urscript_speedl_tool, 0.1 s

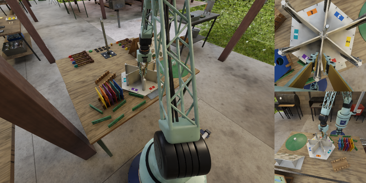R 57 675 841, -1 100 0, 99 1 13, 18. Base. Camera 848, 0 74 67, 100 0 0

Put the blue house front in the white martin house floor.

speedl(in_tool([0.000, 0.000, -0.024, 0.00, 0.00, 0.00]), a=5)
rq_move(229)
set_base([0.000, 0.000, 0.00])
